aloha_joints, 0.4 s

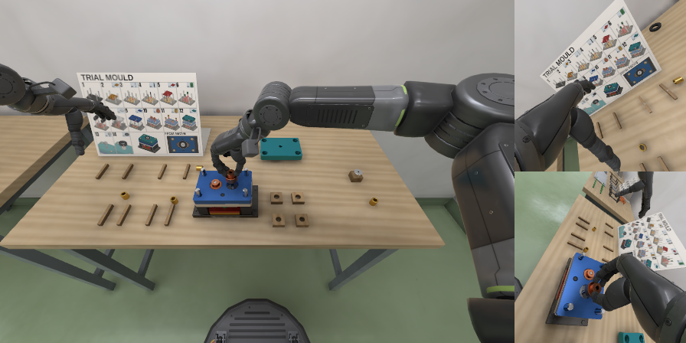R joints 103 21 -99 98 99 -46 1, 434 76 150, 0 0 -100, 26 97 0, 15, tips 15 29 124, 24 59 126, 6 59 125, -10 43 56, -22 41 51. L joints 98 74 -83 93 79 -68 21, 520 442 203, 1 0 -100, -100 -1 -1, 96, tips 15 31 112, 21 -123 112, 4 -124 113, -13 -124 110, -29 -120 89. Torso joints 298. Base. Head 0 46. Camera 91 4 527, 67 0 -74, 0 -100 0
[1.712, 1.294, -1.443, 1.629, 1.386, -1.183, 0.368, 1.00, 0.015, 0.031, 0.112, 0.021, -0.123, 0.112, 0.004, -0.124, 0.113, -0.013, -0.124, 0.110, -0.029, -0.120, 0.089, 1.806, 0.359, -1.729, 1.709, 1.735, -0.811, 0.019, 0.16, 0.015, 0.029, 0.124, 0.024, 0.059, 0.126, 0.006, 0.059, 0.125, -0.010, 0.043, 0.056, -0.022, 0.041, 0.051, 0.298, 0.000, 0.000, 0.000, -0.001, 0.798]

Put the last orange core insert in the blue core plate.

[1.713, 1.294, -1.442, 1.630, 1.387, -1.184, 0.368, 1.00, 0.015, 0.031, 0.112, 0.021, -0.123, 0.113, 0.004, -0.124, 0.113, -0.013, -0.124, 0.110, -0.030, -0.120, 0.088, 1.806, 0.354, -1.748, 1.711, 1.726, -0.787, 0.027, 0.00, 0.016, 0.043, 0.120, 0.022, 0.052, 0.123, 0.006, 0.052, 0.122, -0.011, 0.043, 0.056, -0.021, 0.041, 0.051, 0.298, 0.000, 0.000, 0.000, -0.001, 0.798]
